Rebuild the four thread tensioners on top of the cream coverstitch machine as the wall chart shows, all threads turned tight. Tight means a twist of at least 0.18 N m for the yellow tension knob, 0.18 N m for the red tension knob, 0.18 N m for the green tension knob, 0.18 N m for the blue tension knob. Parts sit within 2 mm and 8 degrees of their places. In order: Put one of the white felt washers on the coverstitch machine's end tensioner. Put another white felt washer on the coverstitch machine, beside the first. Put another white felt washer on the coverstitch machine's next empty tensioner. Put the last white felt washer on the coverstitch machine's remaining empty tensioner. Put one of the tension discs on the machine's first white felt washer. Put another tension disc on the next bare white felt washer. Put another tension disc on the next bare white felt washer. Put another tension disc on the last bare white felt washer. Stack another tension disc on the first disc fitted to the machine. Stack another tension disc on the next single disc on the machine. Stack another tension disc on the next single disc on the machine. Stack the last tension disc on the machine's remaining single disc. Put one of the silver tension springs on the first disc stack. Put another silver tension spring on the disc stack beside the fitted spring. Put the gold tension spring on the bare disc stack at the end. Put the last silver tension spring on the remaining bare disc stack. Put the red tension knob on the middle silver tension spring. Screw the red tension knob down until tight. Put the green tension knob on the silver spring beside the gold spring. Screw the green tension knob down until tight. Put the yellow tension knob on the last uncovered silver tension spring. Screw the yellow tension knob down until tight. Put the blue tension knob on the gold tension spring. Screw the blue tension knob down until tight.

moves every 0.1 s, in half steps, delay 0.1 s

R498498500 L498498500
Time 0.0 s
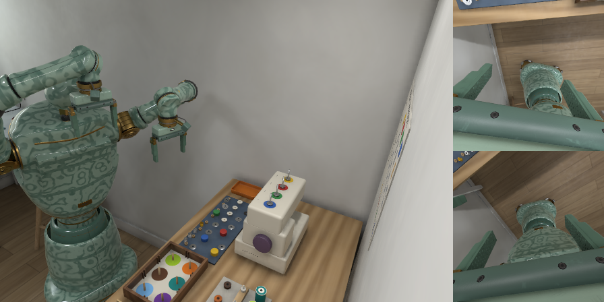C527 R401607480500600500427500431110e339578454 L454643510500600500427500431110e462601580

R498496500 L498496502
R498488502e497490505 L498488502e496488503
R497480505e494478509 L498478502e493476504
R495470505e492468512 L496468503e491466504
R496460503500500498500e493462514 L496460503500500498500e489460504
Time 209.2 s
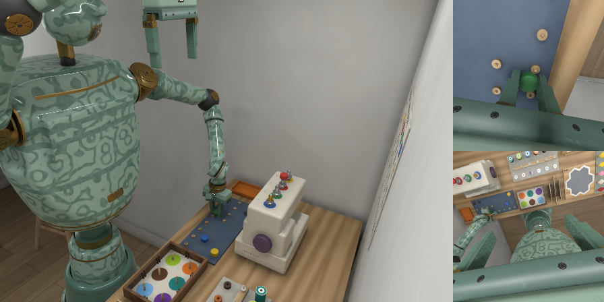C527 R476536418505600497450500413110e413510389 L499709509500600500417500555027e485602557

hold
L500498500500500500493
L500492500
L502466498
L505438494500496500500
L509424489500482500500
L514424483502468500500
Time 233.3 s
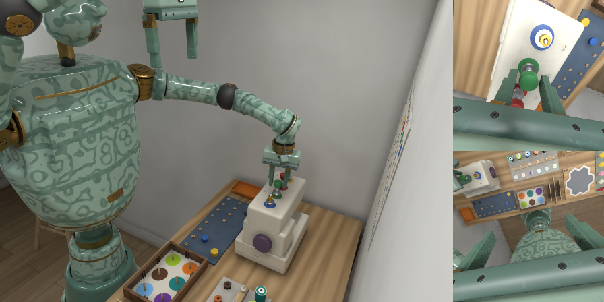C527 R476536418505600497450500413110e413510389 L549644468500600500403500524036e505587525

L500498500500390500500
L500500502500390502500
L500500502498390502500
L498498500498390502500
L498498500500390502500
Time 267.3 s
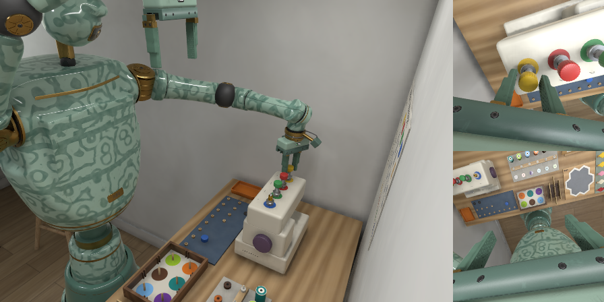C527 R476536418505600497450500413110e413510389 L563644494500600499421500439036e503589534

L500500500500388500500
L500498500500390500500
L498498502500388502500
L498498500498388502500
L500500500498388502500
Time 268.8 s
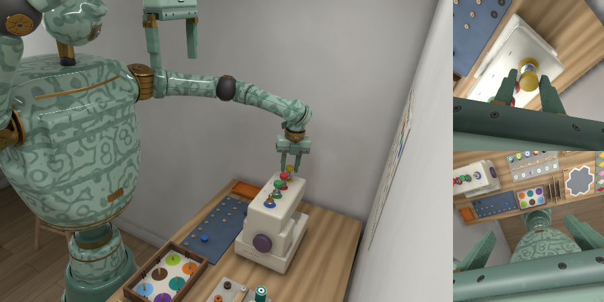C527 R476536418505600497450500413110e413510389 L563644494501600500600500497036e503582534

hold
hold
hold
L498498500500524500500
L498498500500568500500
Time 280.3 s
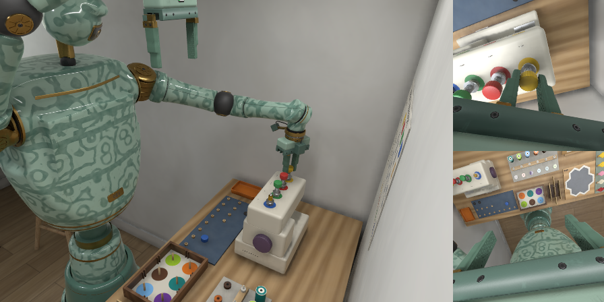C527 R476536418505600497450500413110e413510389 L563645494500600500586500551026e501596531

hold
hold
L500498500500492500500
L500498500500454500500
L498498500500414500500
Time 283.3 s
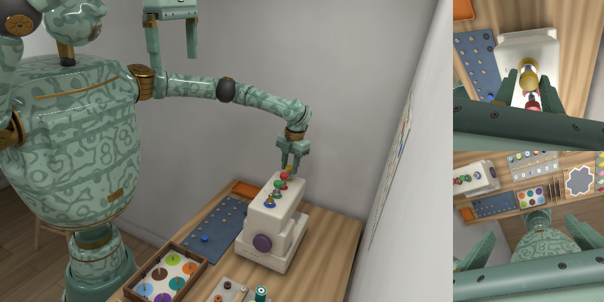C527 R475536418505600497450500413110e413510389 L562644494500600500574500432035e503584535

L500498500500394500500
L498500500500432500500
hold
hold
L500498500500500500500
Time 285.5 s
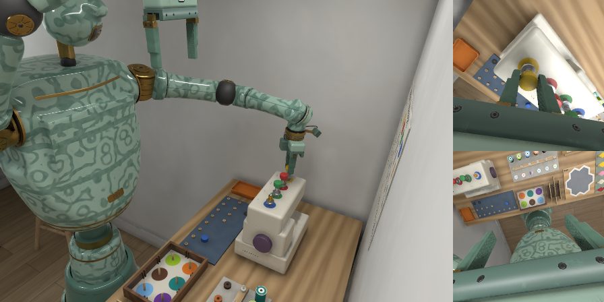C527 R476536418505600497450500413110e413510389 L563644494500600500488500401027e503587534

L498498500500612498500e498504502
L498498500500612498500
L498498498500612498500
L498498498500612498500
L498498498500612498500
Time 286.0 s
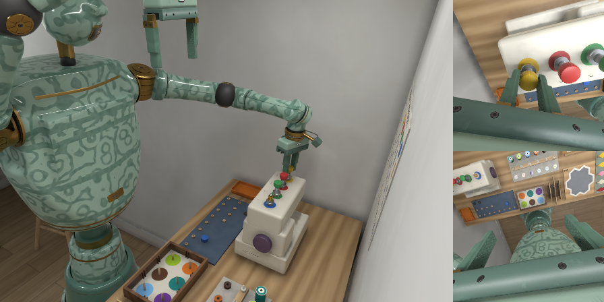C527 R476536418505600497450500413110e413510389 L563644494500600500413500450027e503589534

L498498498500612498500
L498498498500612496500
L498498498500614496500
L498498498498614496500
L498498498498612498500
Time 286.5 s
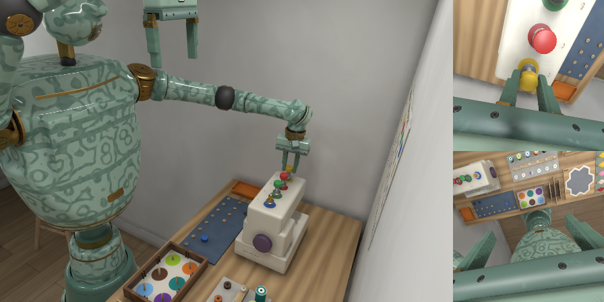C527 R476536418505600497450500413110e413510389 L563645494499600501413499548027e502591533

L498498498498612498500
L498498498498608496500
L498498498498590496500e500502504
L498498498498568498500
L498498500500538500500
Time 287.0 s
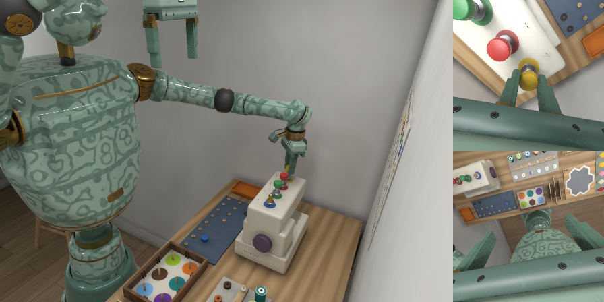C527 R476536418505600497450500413110e413510389 L563645494500600500489500599027e502594532

hold
hold
hold
L500498498498502500510
L500498498500502500509
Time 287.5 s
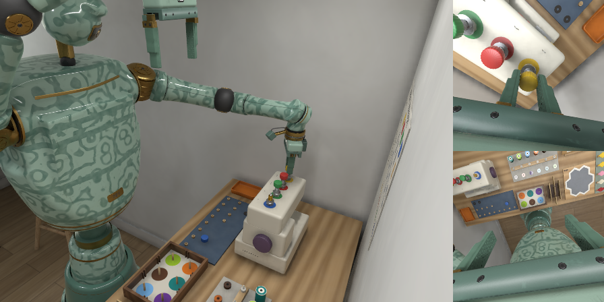C527 R475536418505600497450500413110e413510389 L562645494500600500505500600027e502594532

hold
hold
L498494502
L494466503500498500500
L483442506500492500500
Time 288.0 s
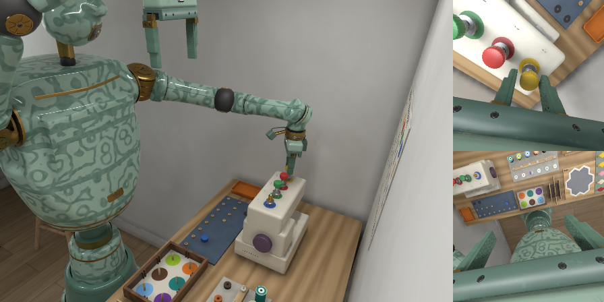C527 R476536418505600497450500413110e413510389 L562644494500600500506500600036e502593532

L458448516498480500500
L429472525500470500500
L413498525500464502500
L410518515500462502500
L415534502500462502500
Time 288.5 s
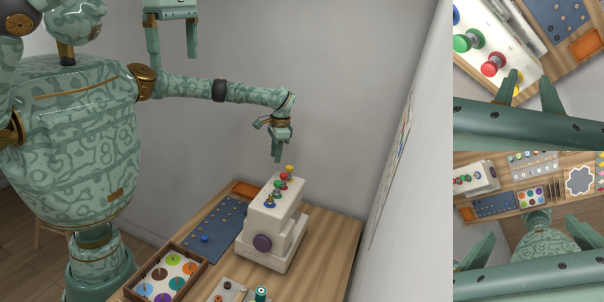C527 R475536418505600497450500413110e413510389 L548635498501600500483500599036e497589546

L421546490500462504500
L426554480500462504500
L428558477500462502500
L432558475500462502500
L434560473500462502500
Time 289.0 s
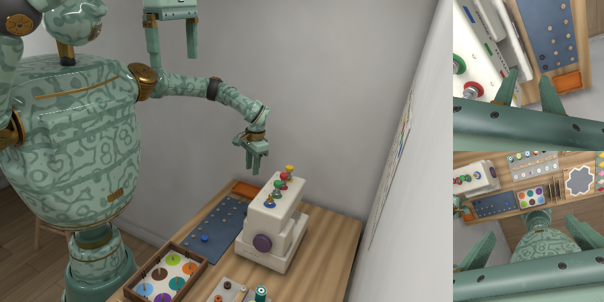C527 R476536418505600497450500413110e413510389 L528648494501600500450500587036e491590555

L437560469500464502500
L439562470498464502500
L441562468498462500500
L443562468500462500500
L445562466500464502500
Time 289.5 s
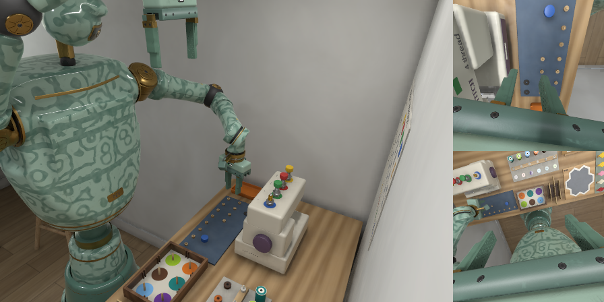C527 R476536418505600497450500413110e413510389 L512665486501600500424501565036e490597554

L447564467500464502500
L447566467500462502500
L449564467500462500500
L447566465500462500500
L449566465500464500500
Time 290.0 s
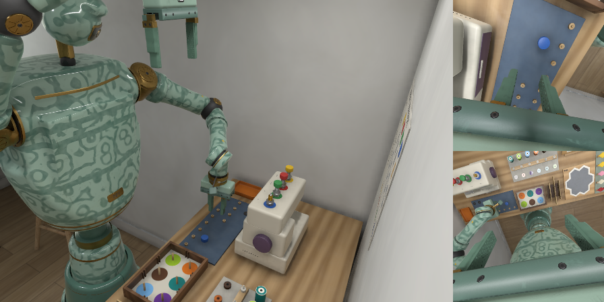C527 R476536418505600497450500413110e413510389 L498683477500600500406500535036e489608547

L457566472500464500500
L466564478498464500500
L479558486498474500500
L491548493500486500500
L496528498
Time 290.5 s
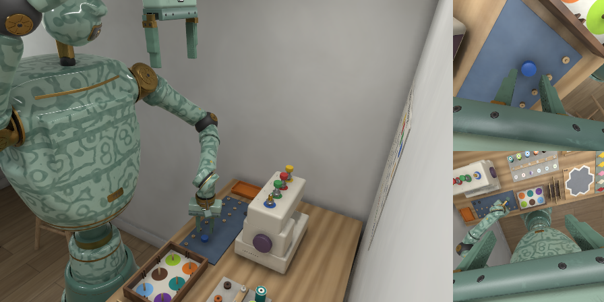C527 R475536418505600497450500413110e413510389 L489700471500600500400500507036e485620539

hold
hold
hold
hold
L502512500
L504526500
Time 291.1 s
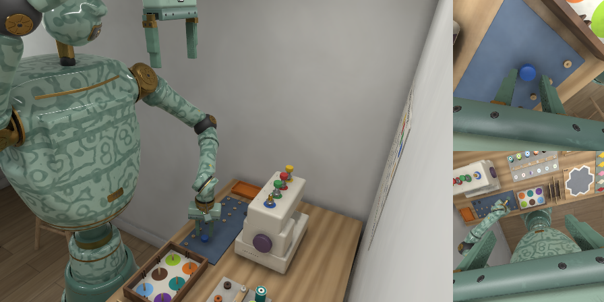C527 R475536418505600497450500413110e413510389 L489702471500600500400500506036e484622538

L502530500
L500528500
L498522500
L498514500
L500506500
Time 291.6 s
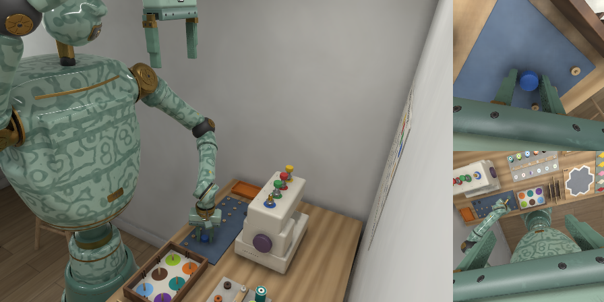C527 R475536418505600497450500413110e413510389 L489709471500600500400500506036e482625536

hold
L500502500
hold
hold
L500500500
L500498500498500500485
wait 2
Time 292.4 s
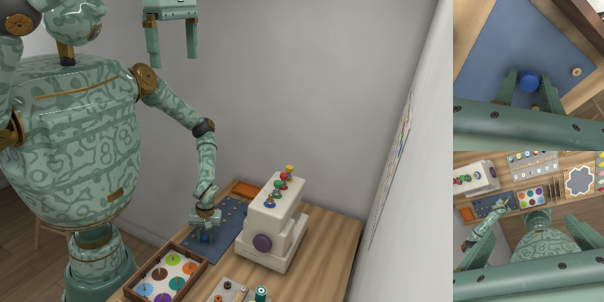C527 R475536417505600497450500413110e413510389 L490710471500600500400500506031e482625536

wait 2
L500498500500500500493
L500494500500500500504
L502470500
L506440501500496500500
L516418500502484500500
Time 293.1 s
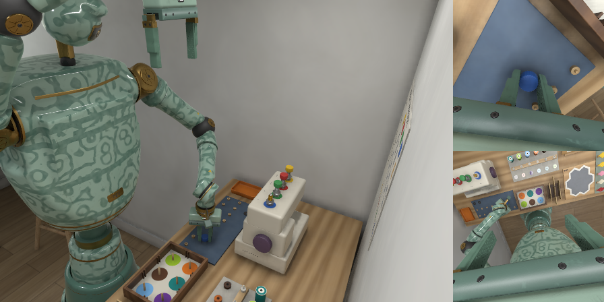C527 R476536418505600497450500413110e413510389 L490705471501600499400501506027e484622538

L524408498502472502500
L530404497502466502500
L534404497500464500500
L536406498500464500500
L536406498502464502500
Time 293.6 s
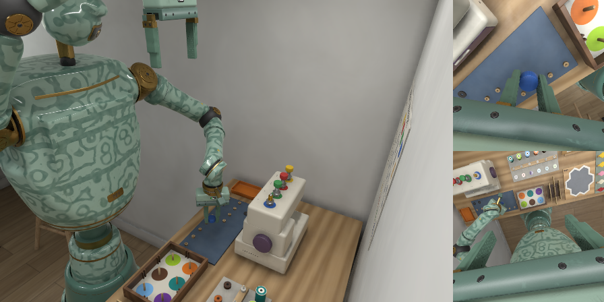C527 R476536418505600497450500413110e413510389 L497683470501600500402501482027e489614541

L539408496502464502500
L541408492500464500500
L545410490500464500500
L549410491502464500500
L553414489502466502500
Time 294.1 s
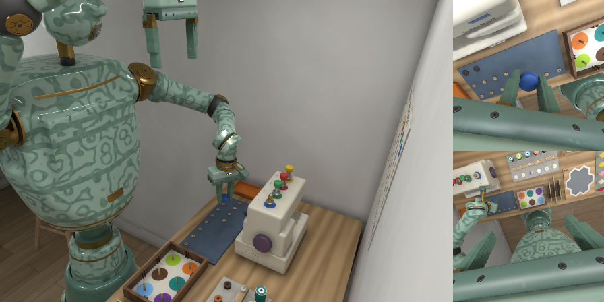C527 R476536418505600497450500413110e413510389 L507659469501600500413500451027e496602540

L556418486500466500500
L562426482500464500500
L569434477500464500500
L580452468500464500500
L584472460500466498500
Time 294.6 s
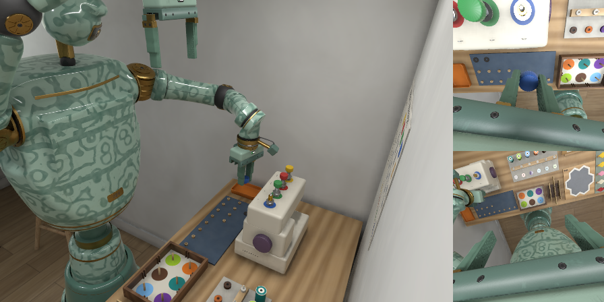C527 R475536418505600497450500413110e413510389 L523638465500600500434500425027e503590533

L578498462500472498500
L564520466500478498500
L540534480
L517536492
L504524498498500498500
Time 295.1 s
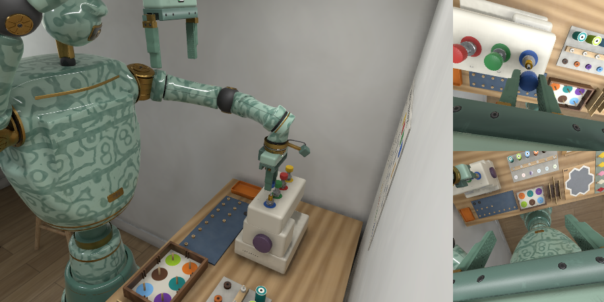C527 R476536417505600497450500413110e413510389 L541638456499600501452500412027e506589518

hold
hold
hold
L498500500
L500502498
L500506498
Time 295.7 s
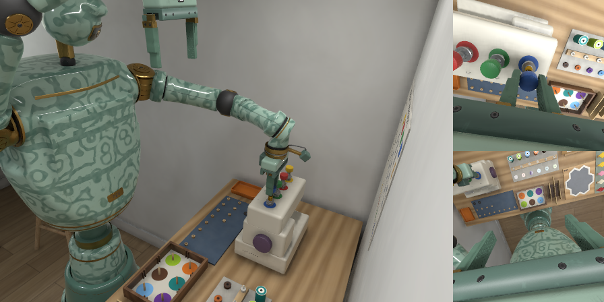C527 R476536417505600497450500413110e413510389 L542642456500600500452500412027e505591518

L498508500
L498510500
L500510502
hold
hold
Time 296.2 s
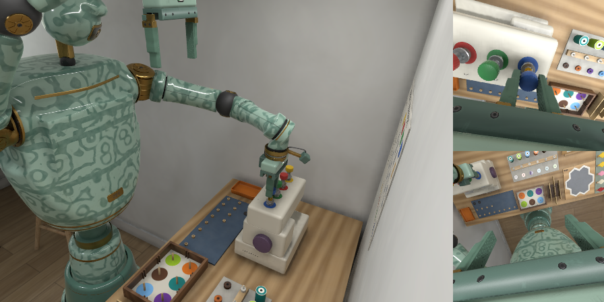C527 R475536418505600497450500413110e413510389 L542643456500600500452500412027e505592517

L498502500
hold
L498502500500508500490
L498502500500546500500
L498502500500588500500
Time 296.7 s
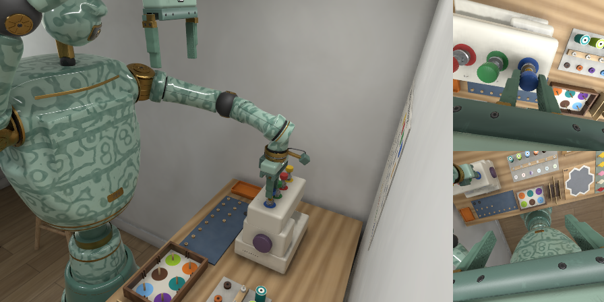C527 R475536418505600497450500413110e413510389 L542644456501600500447500415026e505592517

L498502500500610500500
L498502500500614498500
L498500500500616498500e495524493
L498500500500616498500
L498500500500616498500
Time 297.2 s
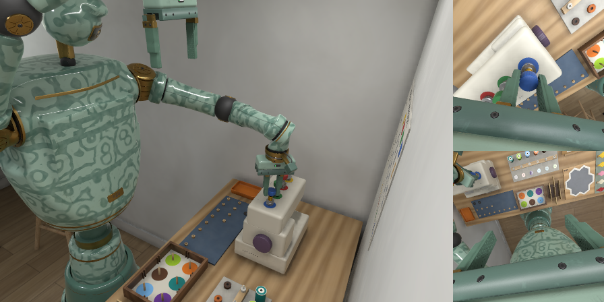C527 R476536417505600497450500413110e413510389 L542644456500600500400500497026e504596516

L498500500500616496500
L498500500498616496500
L498500500498616496500
L498500500498614496500
L498500500498614498500
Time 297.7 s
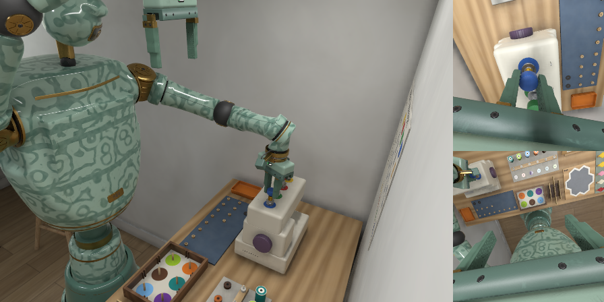C527 R476536417505600497450500413110e413510389 L542644456500600500448500586026e503600515

L498500500498614498500
L498500500498614498500e491522491
L498500500498614498500
L498500500498614498500
L498500500498614498500
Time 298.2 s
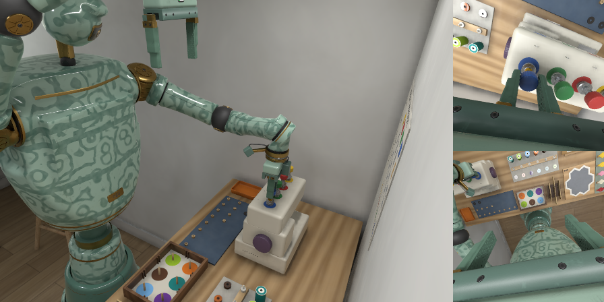C527 R476536417505600497450500413110e413510389 L542644456500600500547500588026e501604512

L498500500498614498500
L498500500500614498500
L498500500500606498500e491520487
L500500500500568498500
L500498500500526498500
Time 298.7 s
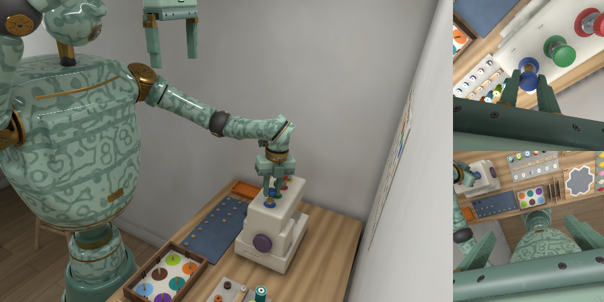C527 R476536418505600497450500413110e413510389 L542644456499600500600501509026e500608510

hold
hold
L500498500500500498510
L500498500500500498509
hold
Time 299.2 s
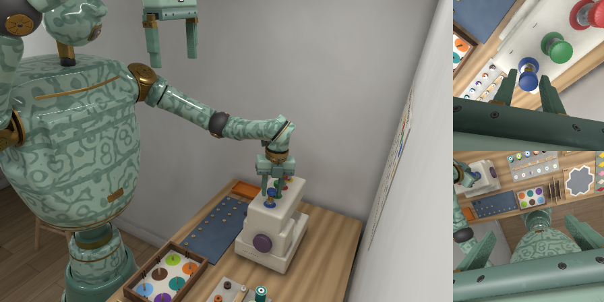C527 R476536418505600497450500413110e413510389 L542644456500600500600500504036e499609509

hold
L498500502500492500500
L498500502500454500500
L498500500500414500500
L500498500500396502500
